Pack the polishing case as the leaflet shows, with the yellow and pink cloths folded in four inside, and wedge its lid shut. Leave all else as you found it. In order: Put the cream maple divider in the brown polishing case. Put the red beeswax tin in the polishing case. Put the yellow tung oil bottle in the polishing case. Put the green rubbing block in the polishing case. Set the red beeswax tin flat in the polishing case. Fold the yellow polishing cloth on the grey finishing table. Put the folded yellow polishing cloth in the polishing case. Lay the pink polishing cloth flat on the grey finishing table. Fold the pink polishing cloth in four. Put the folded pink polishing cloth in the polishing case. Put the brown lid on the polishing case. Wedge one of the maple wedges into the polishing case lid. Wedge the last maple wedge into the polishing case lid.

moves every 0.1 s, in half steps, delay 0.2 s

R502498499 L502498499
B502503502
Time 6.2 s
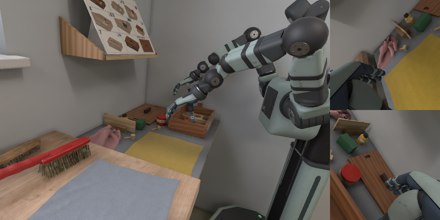C519 R535567528500600500403500523081t513490603i518589604m503590605r489590602e616476520 L523567426500600500598500478081t513510603i518411604m503411605r489410602e584486372

B506511509
B511522518
R497500492 L497504492 B517532526
B522542533
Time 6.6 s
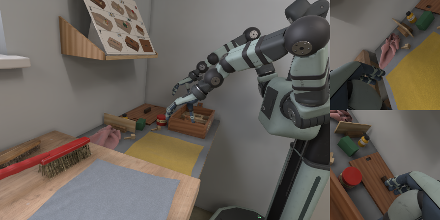C519 R532567525499600499402499521081t513490603i518589604m503590605r489590602e614476518 L522567423500600499598500480081t513510603i518411604m503411605r489410602e584486370

B525550539
B527555544
B529558546
B529559547
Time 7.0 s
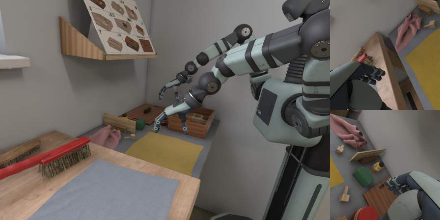C519 R508567489500600500400500509081t513490603i518589604m503590605r489590602e589476492 L510568387501600500600499492081t513510603i518411604m503411605r489410602e578486341

B528557546
B527554544
B524548538
B520541532
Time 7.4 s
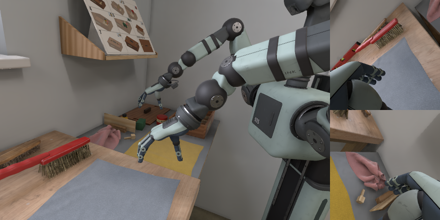C519 R487567447500600500400500496081t513490603i518589604m503590605r489590602e568476462 L503568346501600500600499505081t513510603i518411604m503411605r489410602e577486310

B516531525
B511520517
B505509508
hold
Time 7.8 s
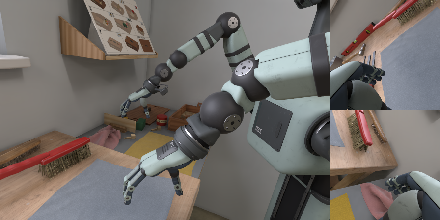C519 R478566422500600500401500488081t513490603i518589604m503590605r489590602e558476445 L502568323501600500599499512081t513510603i518411604m503411605r489410602e578486295

hold
hold
hold
hold
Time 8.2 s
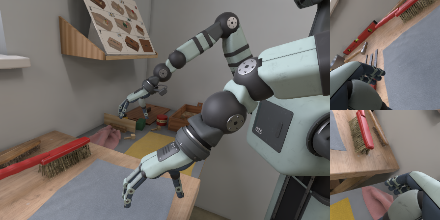C519 R478567422500600499401500488081t513490603i518589604m503590605r489590602e557476442 L502567323500600500599500513081t513510603i518411604m503411605r489410602e578486292

hold
hold
hold
E494500
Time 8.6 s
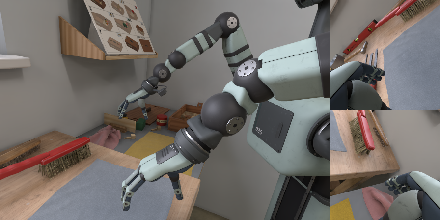C519 R477567421500600500401500488081t513490603i518589604m503590605r489590602e556476442 L502567322501600500599499513081t513510603i518411604m503411605r489410602e578486292

E473501
E441502
E410502
E393502
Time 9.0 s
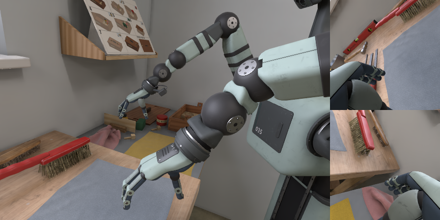C519 R477567421500600500401500488081t513490603i518589604m503590605r489590602e556476442 L502567322501600500599499513081t513510603i518411604m503411605r489410602e578486292

E394502
E417502
hold
hold
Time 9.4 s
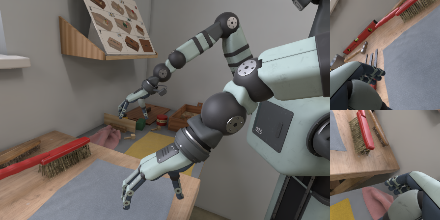C519 R477567421500600499401500488081t513490603i518589604m503590605r489590602e556476442 L502567322501600500599499513081t513510603i518411604m503411605r489410602e578486292

hold
hold
hold
hold
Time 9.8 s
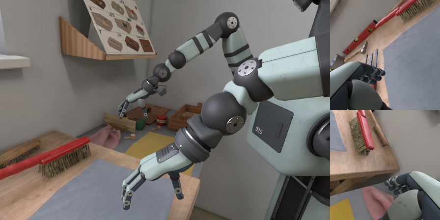C519 R477567421500600499401500488081t513490603i518589604m503590605r489590602e556476442 L502567322501600500599499513081t513510603i518411604m503411605r489410602e578486292

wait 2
Rr500496501
Ri501500500m501500500r500476499
Ri502500500r501449481
Rm502500500r502449459
Rr503470458
Rr502492471
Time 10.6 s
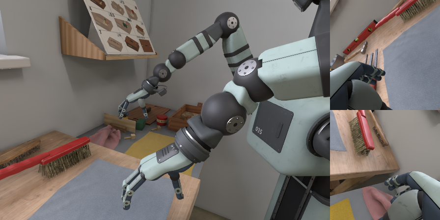C519 R477567421500600500401500488081t513490603i519589604m504590605r490542586e556476442 L502567322501600500599499513081t513510603i518411604m503411605r489410602e578486292

Rr500499488
Rr500500495
R501506512500496500500t500503501i500495501m500497500
R499522540501490502500t500506501i500491501m500494500r500500499
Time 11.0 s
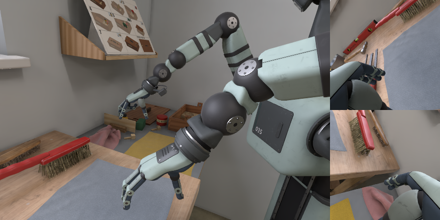C519 R477567421500600500401500488081t513489603i520589604m505590605r492534557e556476442 L502567322501600500599499513081t513510603i518411604m503411605r489410602e578486292

R497540568504482502500t500509501i500489501m500491500
R495552591505476504500t500510501i500489500m500489500
R492556601506472505500t500511500i500489500m500489500
R486550605507468507500t500511500i500489500m500489500
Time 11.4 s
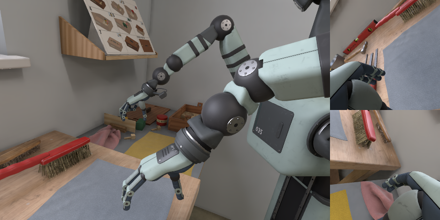C519 R476574434498600502403499476068t513498605i520577606m505581605r492534556e553480451 L502567322501600500599499513081t513510603i518411604m503411605r489410602e578486292

R473540604509460506500t500510500i500489500m500489500
R459524602510450508500t500510500i500490500m500488500
R446510597511444509500t500511500i500495500m500490500
R439502594512442511500t500503500i500497500m500495500
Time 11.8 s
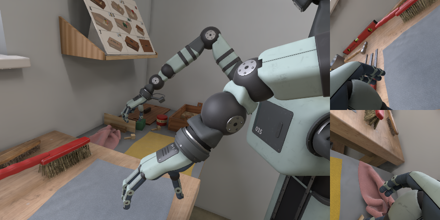C519 R470583456492599506414497449043t513510605i520564606m505567605r492534556e547490467 L502567322501600500599499513081t513510603i518411604m503411605r489410602e578486292

R441500590513444508500t500503500m500497500
R449502577512450506500i500498500
R453504569510456508500t500510498i500494499m500495499r500500499e470610541
R462508558509464509500t500503500i501500500m500499500r500500499e472614534
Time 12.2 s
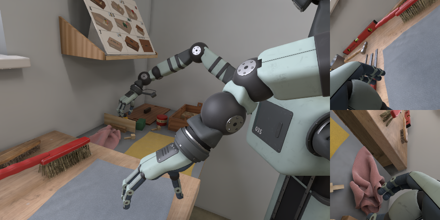C519 R457584475483598510442498419033t513515605i520561606m505561605r492534556e539508477 L502567322501600500599499513081t513510603i518411604m503411605r489410602e578486292

R471510549507472507500t500501500i500501500r500501500e473616514
R483510531505482504500r500500501e480588499
Rm500501500e491544497
R503496500m500501500
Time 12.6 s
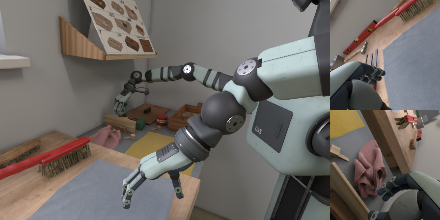C519 R450586486477597510460500408029t513519604i520560605m505560605r492534555e535530481 L502567322501600500599499513081t513510603i518411604m503411605r489410602e578486292

hold
hold
R502498496
R502502496
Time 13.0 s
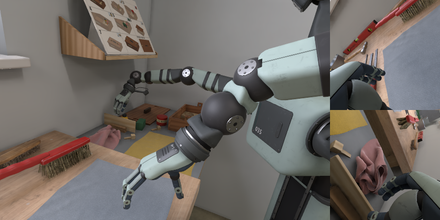C519 R450586486476597510461500408030t513518605i520560605m505561605r492534556e534531481 L502567322501600500599499513081t513510603i518411604m503411605r489410602e578486292

R503514493
R501526492
R501532492
R504532495
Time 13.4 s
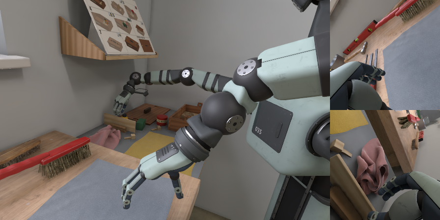C519 R449589486476597510461500408030t513518605i520560605m505561605r492534556e534533481 L502567322501600500599499513081t513510603i518411604m503411605r489410602e578486292

R505530497
R503524498
R503514498
hold
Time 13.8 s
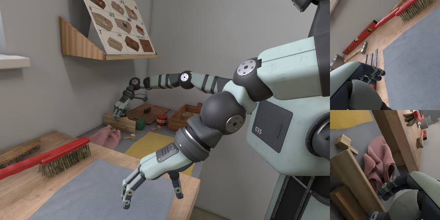C519 R449596485477597510460500408030t513518605i520560605m505561605r492534556e533537480 L502567322501600500599499513081t513510603i518411604m503411605r489410602e578486292

hold
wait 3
R505496497
R507494495
hold
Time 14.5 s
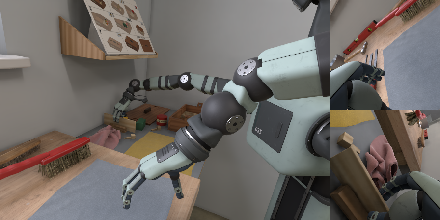C519 R449597485476597510460500408030t513518605i520560605m505561605r492534556e533537480 L502567322501600500599499513081t513510603i518411604m503411605r489410602e578486292

hold
hold
Rt500503500i500498500m500498500
Rt500505500i500495500m500495500
Rt500505500
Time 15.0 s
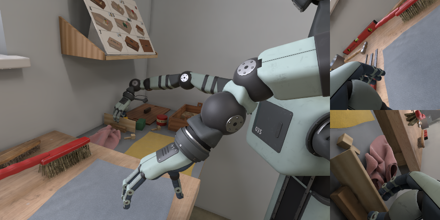C519 R449597485476597510460500408030t513518605i520560605m505561605r492534556e533536481 L502567322501600500599499513081t513510603i518411604m503411605r489410602e578486292

Rt500505500i500495500m500495500
Rt500504500i500495500m500495500
Rt500504500i500495500m500495500
Rt500504500i500495500m500495500
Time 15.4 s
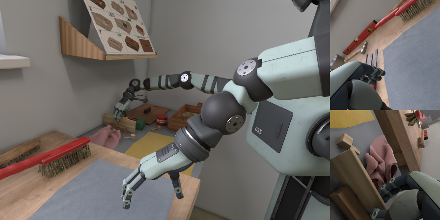C519 R449597485476597510460500408017t513524605i520554605m505554605r492534556e533536481 L502567322501600500599499513081t513510603i518411604m503411605r489410602e578486292

Rt500505500i500495500m500495500
Rt500505500i500495500m500495500
Rt500505500i500494500m500495500
Rt500505500i500494500m500495500
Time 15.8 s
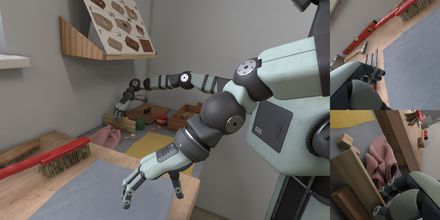C519 R449597485476597510460500408006t513529605i520548606m505548605r492534556e533536481 L502567322501600500599499513081t513510603i518411604m503411605r489410602e578486292

Rt500502499m500498499
R505498497t502520491i498490495m499491495r500500498
Rt505535480i496483491m498485490
R505488497t507542471i495480487m498481487r500500497
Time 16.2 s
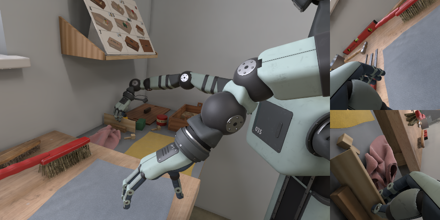C519 R449597485476597510460500408002t513530605i520545606m505545605r492534556e533536481 L502567322501600500599499513081t513510603i518411604m503411605r489410602e578486292

R505458497t507539472
R511436495501498502500t507539473i496478487m497480487r500500498
R535444483r500500498
R559462473500500500500t506538474r500500498
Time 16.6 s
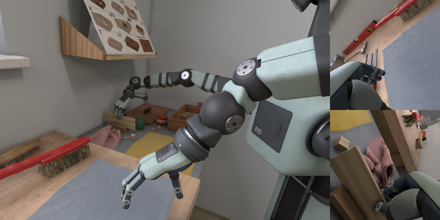C519 R450590484476597510461500408000t513534603i519546605m506545605r492534553e535530481 L502567322501600500599499513081t513510603i518411604m503411605r489410602e578486292

R573470471499504498500
R577476471499516498500r500500498e536392475
R583480472500528500500e535394456
R577480478500544500500e539402448
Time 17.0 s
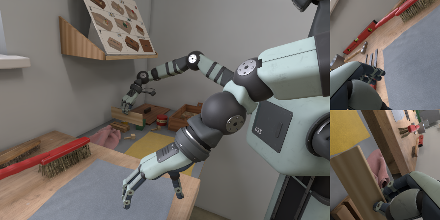C519 R463584479476597511457500410000t513534604i520546605m506545605r492534551e542506479 L502567322501600500599499513081t513510603i518411604m503411605r489410602e578486292

R565478484500558500500r500501498
R550480492500566500500
R542484497500566500500
R535484498500566500500
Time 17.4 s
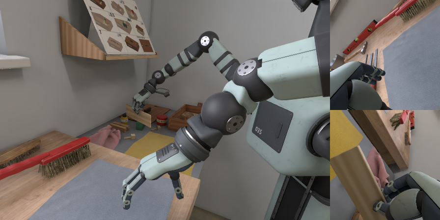C519 R477580475482596519426500433000t513534604i520546605m506545605r492535548e551488468 L502567322501600500599499513081t513510603i518411604m503411605r489410602e578486292

R530482498500566500500r500501499
R529482497500568500500
R528482498500568500500
R527482501500566500500
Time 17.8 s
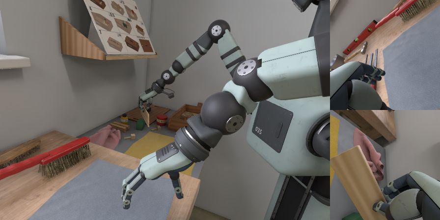C519 R484577476494597525403500477000t513534604i520546605m506545605r492535547e556479456 L502567322501600500599499513081t513510603i518411604m503411605r489410602e578486292

R527484501500566500500
R529484499500568500500
R527484501502568499500
R528484502500568500500
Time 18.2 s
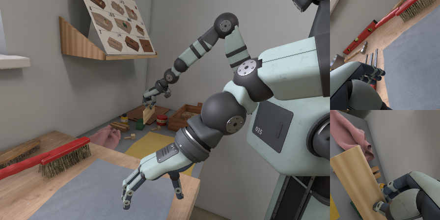C519 R490574476507597525403500526000t513534604i520546605m506545605r492536547e557476440 L502567322501600500599499513081t513510603i518411604m503411605r489410602e578486292

R528484502500568500500
R529484504500568500500
R527484503500568500500e487512475
R527484503501568502500e484512484
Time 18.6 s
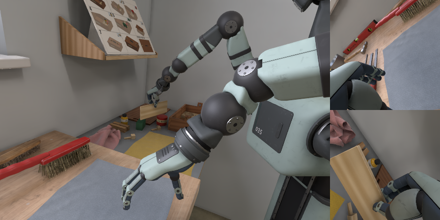C519 R496571476517596520423500564000t513534604i520546605m506545605r492536547e556477431 L502567322501600500599499513081t513510603i518411604m503411605r489410602e578486292

R529484504501568502500
R529486504500564500500
R528486505500560500500
R519490503502542499500
